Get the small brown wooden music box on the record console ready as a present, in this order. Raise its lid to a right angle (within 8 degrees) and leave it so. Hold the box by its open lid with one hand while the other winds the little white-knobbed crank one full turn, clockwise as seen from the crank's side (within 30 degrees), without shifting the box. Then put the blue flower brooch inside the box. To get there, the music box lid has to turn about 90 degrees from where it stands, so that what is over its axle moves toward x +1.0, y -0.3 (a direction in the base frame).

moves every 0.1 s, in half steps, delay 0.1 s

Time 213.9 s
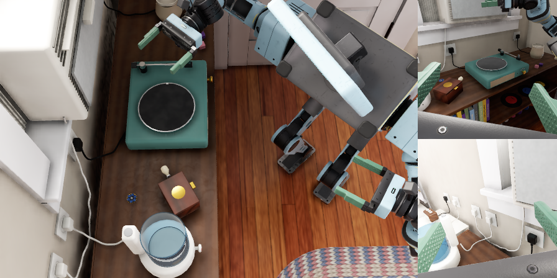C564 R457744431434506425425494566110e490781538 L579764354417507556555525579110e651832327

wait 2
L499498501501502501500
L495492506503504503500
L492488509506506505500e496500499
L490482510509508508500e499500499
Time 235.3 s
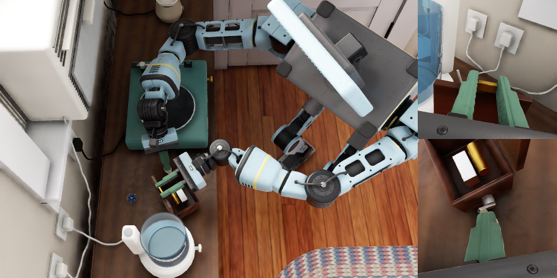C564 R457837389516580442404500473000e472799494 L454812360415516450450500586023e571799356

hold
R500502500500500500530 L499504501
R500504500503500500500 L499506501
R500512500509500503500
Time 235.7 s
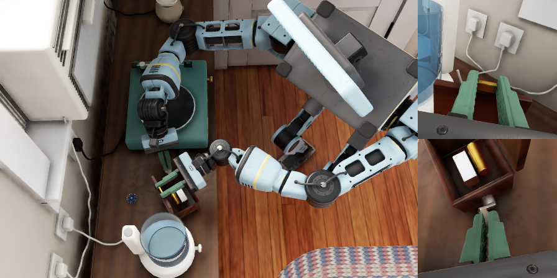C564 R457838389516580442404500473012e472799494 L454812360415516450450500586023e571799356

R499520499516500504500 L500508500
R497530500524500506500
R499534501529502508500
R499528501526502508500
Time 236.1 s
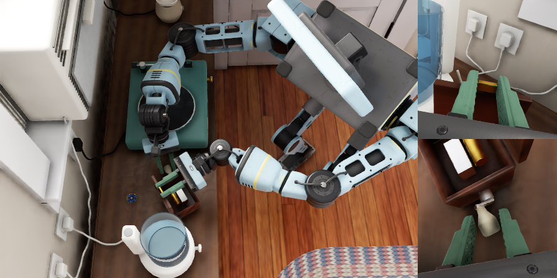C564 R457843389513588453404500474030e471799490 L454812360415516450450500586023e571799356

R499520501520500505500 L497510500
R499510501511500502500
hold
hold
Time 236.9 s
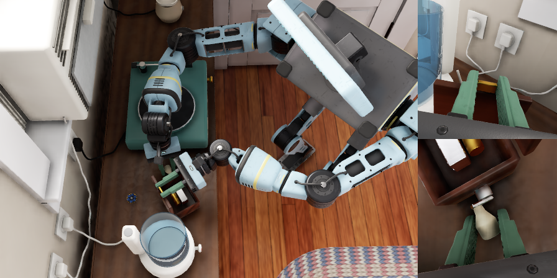C564 R457846389509593464403500474026e471798484 L454812360415516450450500586023e571799356

hold
hold
hold
hold
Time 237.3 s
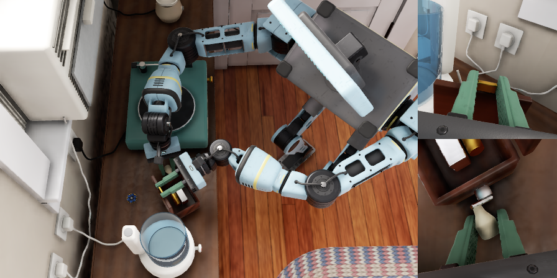C564 R457846389509593464403500474025e471798484 L454812360415516450450500586023e571799356

R499496499494500497500
R496490499487500496500
R494482497481500496500
R493476496479500496500
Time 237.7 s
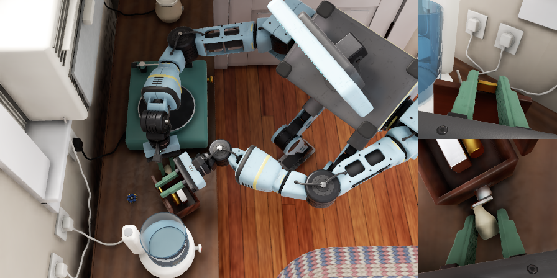C564 R457845389511590459403500474025e471799486 L454812360415515450450500586023e571799356

R490472493477500495500
R488472492477500495500
R488474492480502495500
R490480493484502496496
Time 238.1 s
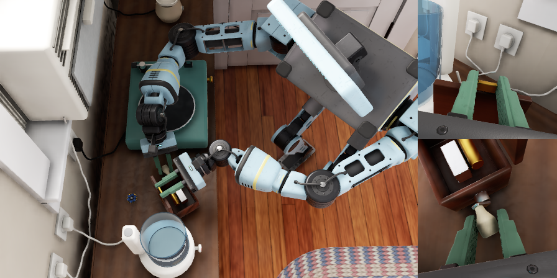C564 R455841388515582445403500474025e471800491 L453812359415515450450500586023e571799356

R493486496490500499509
R496492499497500500515
hold
hold
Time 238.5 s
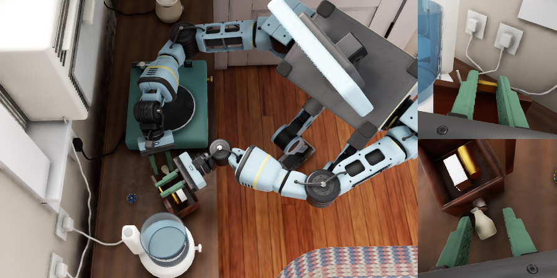C564 R454838387516579441403500474040e471801492 L454812360415515450450500586023e571799356

hold
hold
hold
hold
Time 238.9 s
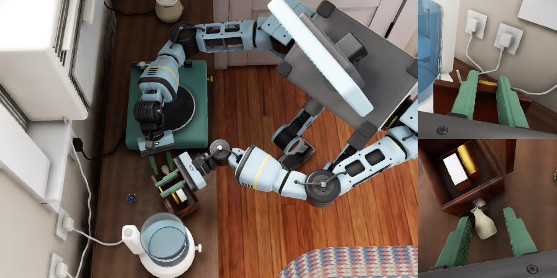C564 R454839387516579441403500474040e471801492 L454812360415516450450500586023e571799356

hold
R499504499
hold
hold
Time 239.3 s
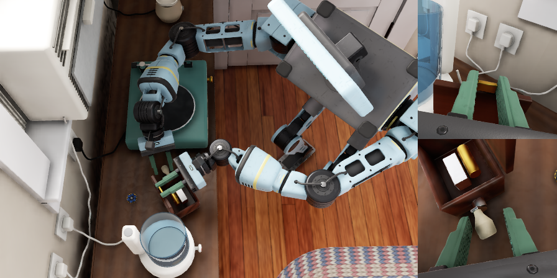C564 R454839387516579441403500474040e471801492 L454812360415516450450500586023e571799356

hold
R500504500504500501500
R501510501509498503497
R503514503514498505500
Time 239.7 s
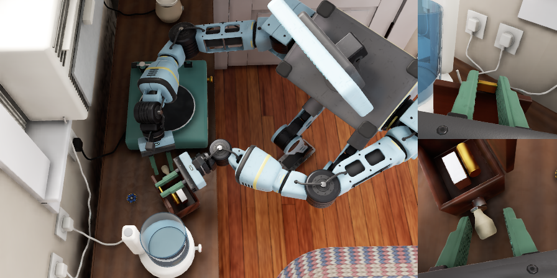C564 R454839387515581443403500474040e471801492 L454812360415516450450500586023e571799356

R502518504517498505497
R502514504516498504500
R502510504511498502500
hold
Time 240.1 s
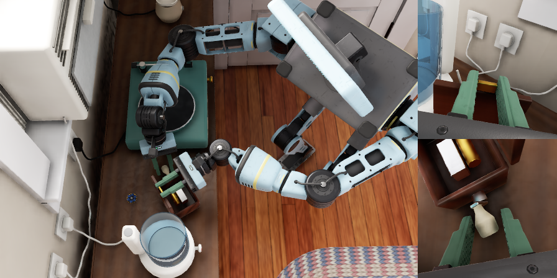C564 R455842388513587452404500473034e471800488 L454812360415516450450500586023e571799356

R499504499503500500500
hold
R499502499500500500497
R499500501500500500496
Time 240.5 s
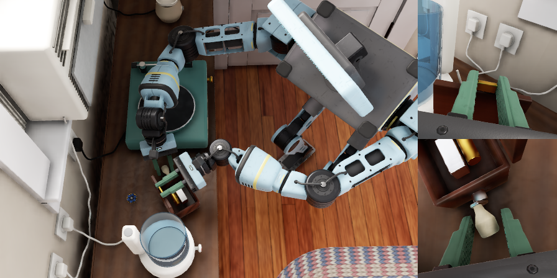C564 R455843388513588454404500472034e471799487 L454812360415516450450500586023e571799356

hold
R499500499
R499502499500500500497
hold
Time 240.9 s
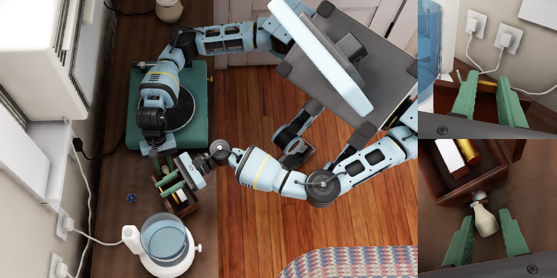C564 R455843388513588454404500472027e471799487 L454812360415516450450500586023e571799356

R500502500500500500497
hold
R499500499500500500497
hold
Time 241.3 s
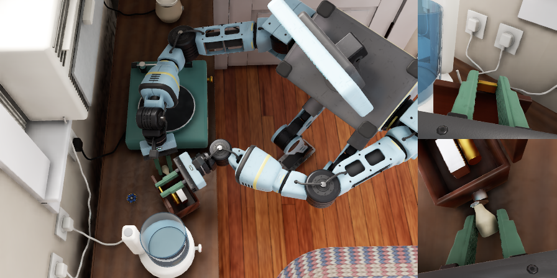C564 R455843388513588454404500472025e471799487 L454812360415516450450500586023e571799356

hold
R496496496493500499496
R491490495489500498509
R488486492487502496500
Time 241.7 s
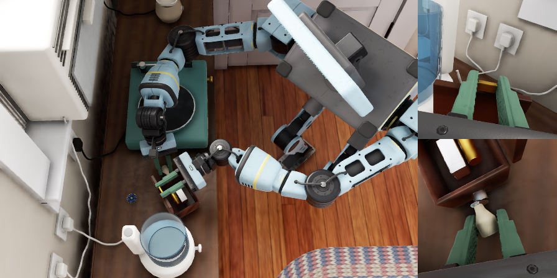C564 R455843388514587452404500472025e471800488 L454812360415515450449500586023e571799356

R488486492487502496500
R491490495490500499500
R496492496494500500515 L500508500
R499496499
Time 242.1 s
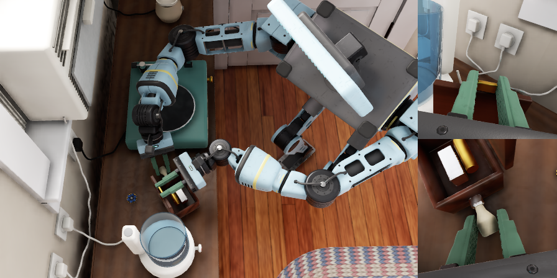C564 R453841387516582446404500472032e471801489 L454812360415515450449500586023e571799356

hold
hold
hold
hold
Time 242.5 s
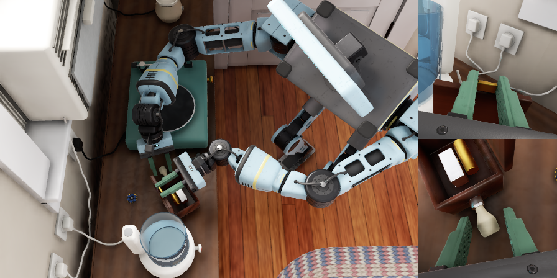C564 R453840387516582445404500472040e471801489 L454812360415515450449500586023e571799356

R497492509 L500506500
R494480519500500500506 L500504500500502497517
R491468524500502500500 L500502500
R488464522500502500510 L500502503501502499514
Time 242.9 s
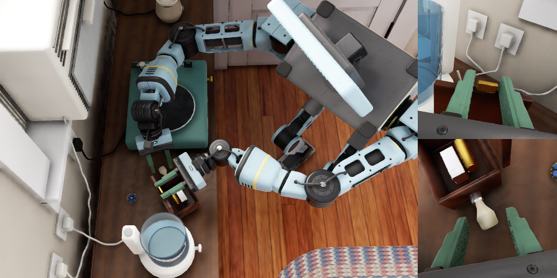C564 R452838389515582445404500472046e471800491 L454812360415516450450500586038e571799356

R479474505500504500500 L500502500501500499500
R473488485499506499500 L501500501
R459498465496516499500e498494470 L511494505
R443500455493528499500 L524488512
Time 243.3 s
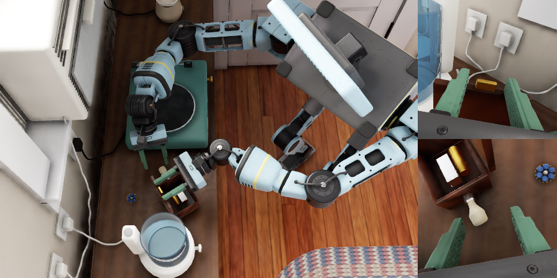C564 R447833389514582444403500477056e471798491 L454812360415517451450500587044e571799356

R433502446492532500500 L542480517
R426508442492532500500 L556476519500500500503
R432516441493528502500 L570476510501502496500
R444522448494524500500 L579480500504504490506
